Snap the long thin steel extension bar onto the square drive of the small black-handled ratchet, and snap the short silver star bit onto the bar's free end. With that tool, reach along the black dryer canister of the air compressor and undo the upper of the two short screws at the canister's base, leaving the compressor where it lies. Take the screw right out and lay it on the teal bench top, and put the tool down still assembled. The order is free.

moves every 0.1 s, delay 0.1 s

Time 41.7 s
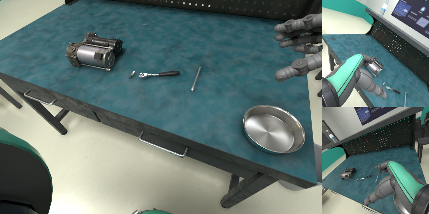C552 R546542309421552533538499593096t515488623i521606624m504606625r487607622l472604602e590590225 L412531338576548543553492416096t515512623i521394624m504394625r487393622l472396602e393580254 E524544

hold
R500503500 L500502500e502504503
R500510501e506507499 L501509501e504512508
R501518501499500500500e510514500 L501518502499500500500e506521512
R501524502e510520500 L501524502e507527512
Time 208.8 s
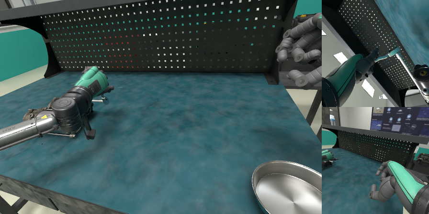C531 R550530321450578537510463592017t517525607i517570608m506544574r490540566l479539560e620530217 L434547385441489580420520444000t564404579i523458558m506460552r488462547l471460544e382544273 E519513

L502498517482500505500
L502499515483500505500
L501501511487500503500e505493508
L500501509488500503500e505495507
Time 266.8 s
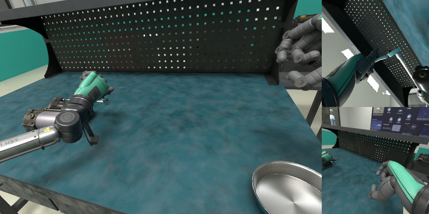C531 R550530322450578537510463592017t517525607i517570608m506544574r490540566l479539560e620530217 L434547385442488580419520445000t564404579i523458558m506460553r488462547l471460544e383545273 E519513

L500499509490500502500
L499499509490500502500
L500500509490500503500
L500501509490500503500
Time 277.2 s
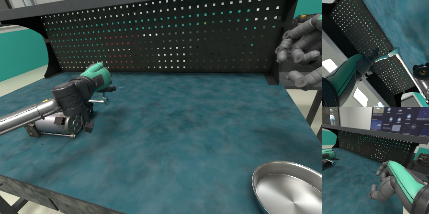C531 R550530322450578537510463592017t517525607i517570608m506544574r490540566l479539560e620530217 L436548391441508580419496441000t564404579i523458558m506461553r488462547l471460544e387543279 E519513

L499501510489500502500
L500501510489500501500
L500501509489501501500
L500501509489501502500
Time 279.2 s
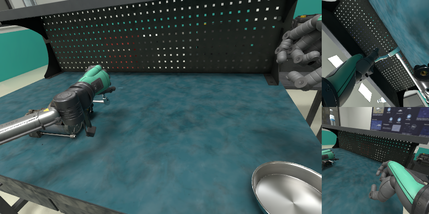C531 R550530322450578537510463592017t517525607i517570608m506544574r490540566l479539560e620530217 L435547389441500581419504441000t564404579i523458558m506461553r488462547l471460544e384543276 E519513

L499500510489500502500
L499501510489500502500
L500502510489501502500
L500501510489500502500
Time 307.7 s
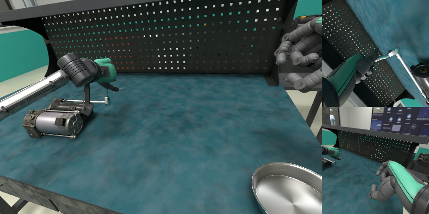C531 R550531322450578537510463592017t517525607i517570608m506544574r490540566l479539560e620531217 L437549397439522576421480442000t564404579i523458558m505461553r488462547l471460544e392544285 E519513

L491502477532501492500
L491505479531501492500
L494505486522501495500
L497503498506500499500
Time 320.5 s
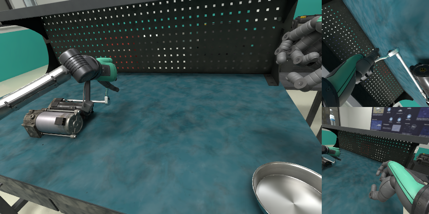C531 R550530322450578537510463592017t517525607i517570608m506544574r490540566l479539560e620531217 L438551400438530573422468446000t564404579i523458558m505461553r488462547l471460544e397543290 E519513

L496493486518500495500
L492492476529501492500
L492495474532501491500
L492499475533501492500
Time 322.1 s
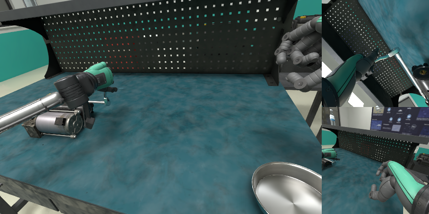C531 R550530322450578537510463592017t517525607i517570608m506544574r490540566l479539560e620531217 L437549393440512579420491441000t564404579i523458558m505461553r488462547l471460544e388545281 E519513

L502501509489500502500
L502501509489500502500
L502502511487500502500
L503505515480500504500
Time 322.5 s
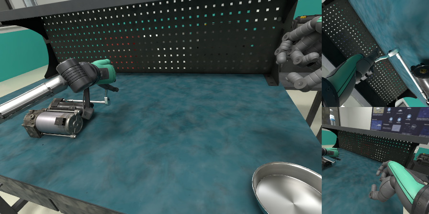C531 R550530322450578537510463592017t517525607i517570608m506544574r490540566l479539560e620531217 L438550397439522576421478443000t564404579i523458558m505461553r488462547l471460544e393544286 E519513

L503505513481500504500
L500499499500500499500
L496493485520500494500
L492492476530501492500
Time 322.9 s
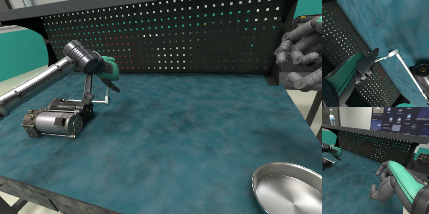C531 R550531322450578537510463592017t517525607i517570608m506544574r490540566l479539560e620531216 L438551401438533571422465447000t564404579i523458558m505461553r488462547l471460544e399543291 E519513

L492496473532501492500
L492499474532501492500
L492502477532501492500
L493505479529501492500
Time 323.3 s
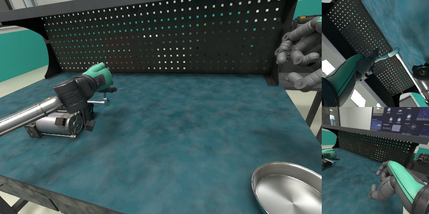C531 R550530322450578537510463592017t517525607i517570608m506544574r490540566l479539560e620531217 L436548391441504580420501440000t564404579i523458558m505461553r488462547l471460544e386546278 E519513

L497503492512501497500
L501499510489500503500e503496505
L503498522475499506500e509492515
L505500525469500507500
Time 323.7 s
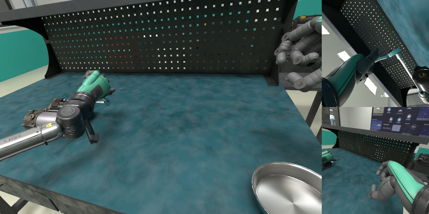C531 R550530322450578537510463592017t517525607i517570608m506544574r490540566l479539560e620531217 L435548387441493580420513442000t564404579i523458558m505461553r488462547l471460544e384547275 E519513

L505503526467500507500
L505504526467500507500
L505507524469501506500
L505507519474501505500
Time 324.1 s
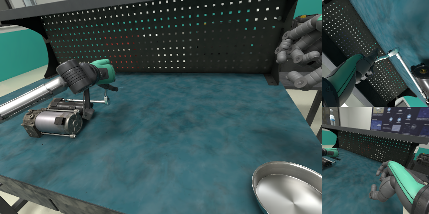C531 R550530322450578537510463592017t517525607i517570608m506544574r490540566l479539560e620531217 L437549398438523575422476443000t564404579i523458558m505461553r488462547l471460544e394544287 E519513

L503504509485501503500
hold
hold
Lm500497500
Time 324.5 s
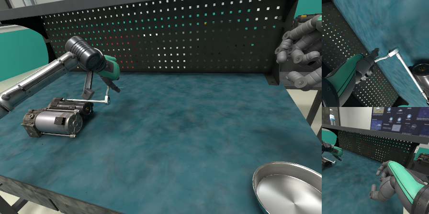C531 R550530322450579537510463592017t517525607i517570608m506544574r490540566l479539560e620531217 L439552402437537568423459451000t564404579i523458558m505461553r488462547l471460544e403542294 E519513

Li500499498r500499500l500499500
Li500499500m500499501r500499502l500499502
L501500500i500498498m500497500r500498499l500499499
L502500500
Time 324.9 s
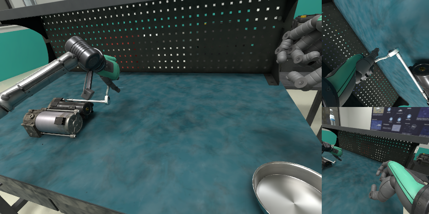C531 R550530322450578537510463592017t517525607i517570608m506544574r490540566l479539560e620531217 L439552402437537568423459451000t564404579i523458558m506461553r488462548l471460545e403542294 E519513

hold
L500499500
hold
hold
L497496494508500497500
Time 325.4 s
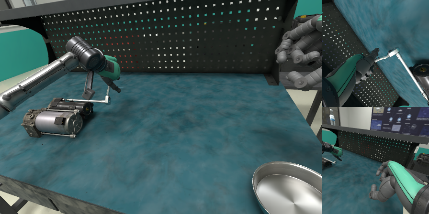C531 R550530322450578537510463592017t517525607i517570608m506544574r490540566l479539560e620531217 L439552402437537568423459451000t564404579i523458558m506461553r488462547l471460544e403542294 E519513

L494492486520500495500
L491492479528500493500r500499499l500499500
L490495475531500492500i500499500m499498501r500499501l500499502
L490498475532500492500i500498499
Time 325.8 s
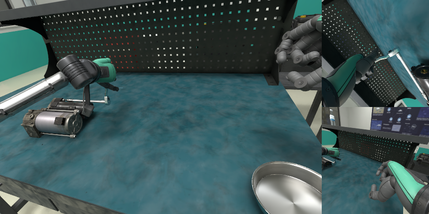C531 R550530322450578537510463592017t517525607i517570608m506544574r490540566l479539560e620531217 L437549396439519577420482442000t565404579i523458558m506461553r488462547l471460544e393544286 E519513

L491500478530501492500i500498499
L501501507492500502500i500498499m500498500l500499501
L504501516i500497498m500496499r500498497l500499497
hold
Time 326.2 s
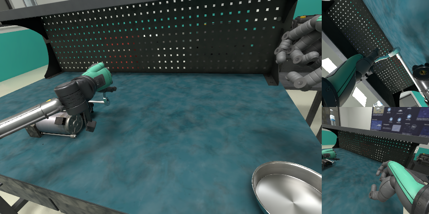C531 R550530322450578537510463592017t517525607i517570608m506544574r490540566l479539560e620531217 L436548393439512578421491440000t564404579i523459558m505461554r488462548l471460546e389546281 E519513

hold
L498499499
hold
L500499500
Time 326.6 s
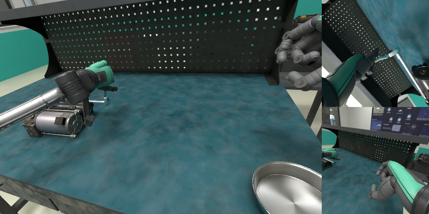C531 R550530322450578537510463592017t517525607i517570608m506544574r490540566l479539560e620531217 L437548394440513579420490440000t564404579i523458558m505461553r488462547l471460544e389546281 E519513

L503499499
L506497497
L510494495i500498499m500497500r499499499l500499500
L515489492i500499500m500499501r500499502l500500502
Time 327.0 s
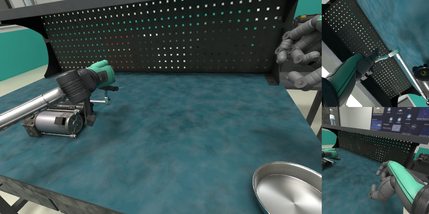C531 R550530322450579537510463592017t517525607i517570608m506544574r490540566l479539560e620531217 L438548393440513579420490440000t564404579i523458558m505461553r488462547l471460544e389546281 E519513

L519486489i500498498m500497500r500498499l500499499
L523485486498500500500i500498498
L527486483496500500500
L531486480494499500500e515495515
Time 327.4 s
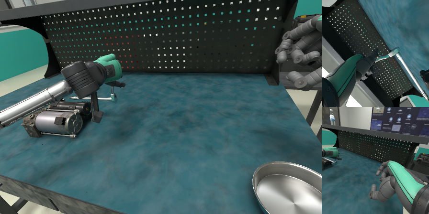C531 R550530322450579537510463592017t517525607i517570608m506544574r490540566l479539560e620531217 L449542387440515578420488441000t564404579i523459558m506461553r488462547l471460544e393546286 E519513

L534488477492499500500e519493518
L535489475490499501500
L532493476488498501500
L526497479487497500500i500499500m499498501r499499501l500499502
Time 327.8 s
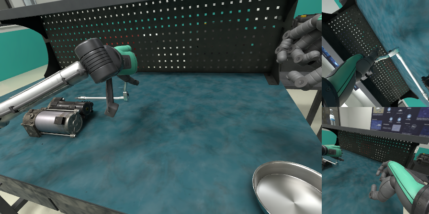C531 R550530322450578537510463592017t517525607i517570608m506544574r490540566l479539560e620531217 L461538378439524575421481442000t564404579i523459558m506461553r488462547l471460544e399544291 E519513

L519505482486497501500r499499502
L509513486484497502500i500498499m500497500r499499499l500499500
L502520489483497501500i500499500m500498500r500499501l500500501
L499522490482497501500
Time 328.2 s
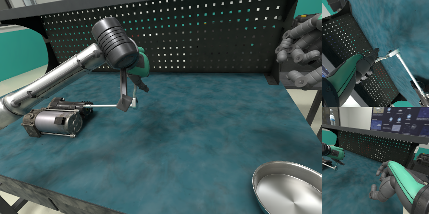C531 R550530322450578537510463592017t517525607i517570608m506544574r490540566l479539560e620531217 L468542370435538566424467444000t564404579i523459559m505461554r488462549l471460545e408542297 E519513

L499523490481496502500i500499499
L499524490481496502500l500499501
L499524491482496502500
L498524491482496501500i500497497m500496498r500497496l499498496
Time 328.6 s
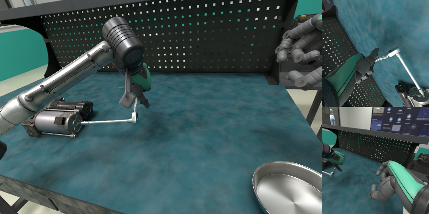C531 R550530322450578537510463592017t517525607i517570608m506544574r490540566l479539560e620531217 L467554365430552549428450451000t564404579i523459559m505461554r488462550l471460547e412543299 E519513

L498524491481496501500
L498524491481497502500
L498524491483497502500e509502503
L499523493485497501500
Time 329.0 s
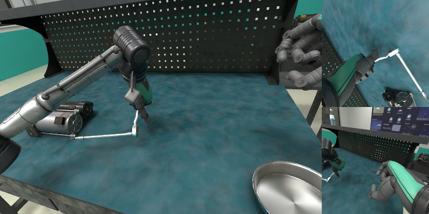C531 R550530322450578537510463592017t517525607i517570608m506544574r490540566l479539560e620531217 L466565361427561530432436463000t564404579i523458558m506461553r488462547l471460544e417545301 E519513

L499521494488497501500
L499519496493498501500
L500515498497500500500
L500510499
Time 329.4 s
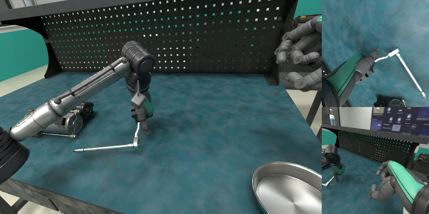C531 R550530322450579537510463592017t517525607i517570608m506544574r490540566l479539560e620531217 L466575359425563519434431471000t564404579i523458558m506461553r488462547l471460544e419548302 E519513

L500505499
L500501500
L500500500
hold
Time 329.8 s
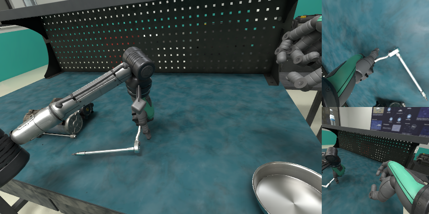C531 R550530322450578537510463592017t517525607i517570608m506544574r490540566l479539560e620531217 L466577359425563519434431471000t564404579i523458558m506461553r488462547l471460544e419549302 E519513

hold
hold
hold
L499498499
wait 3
L500501499
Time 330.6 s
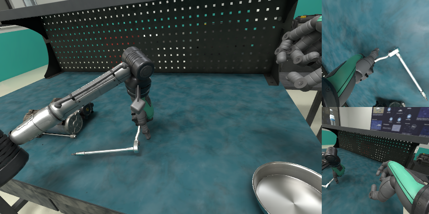C531 R550530322450578537510463592017t517525607i517570608m506544574r490540566l479539560e620531217 L465577359425564519434431471000t564404579i523458558m506461553r488462547l471460544e419549301 E519513

L500503499
L500504500
L500504500
L500504499
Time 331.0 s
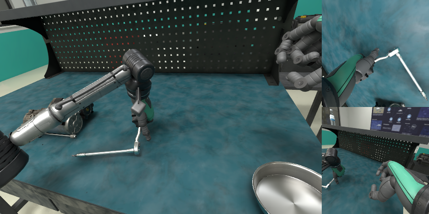C531 R550530322450578537510463592017t517525607i517570608m506544574r490540566l479539560e620531217 L465579359425563519434431471000t564404579i523458558m506461553r488462547l471460544e418550301 E519513

L500504499
L500504499
L500504500
L500504500
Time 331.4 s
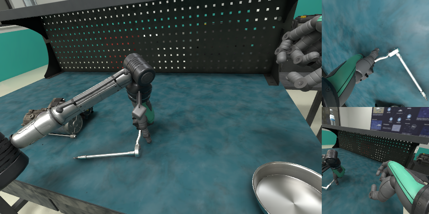C531 R550530322450578537510463592017t517525607i517570608m506544574r490540566l479539560e620531217 L465581359425563519434431471000t564404579i523458558m506461553r488462547l471460544e418551301 E519513

L500504499
L500499500i500498499m499498501r500499501l500499502
L500499499
L500499499m500497500r499498499l500499501
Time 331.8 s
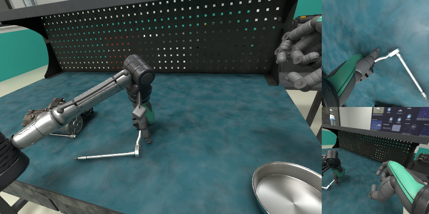C531 R550530322450578537510463592017t517525607i517570608m506544574r490540566l479539560e620531217 L465581359425564518434431472000t564404579i523458558m505461553r488462548l471460545e418551301 E519513

Li500497498m500496499l500499497
hold
Lr500498498
Li500499496m500497495r500498497l500499499
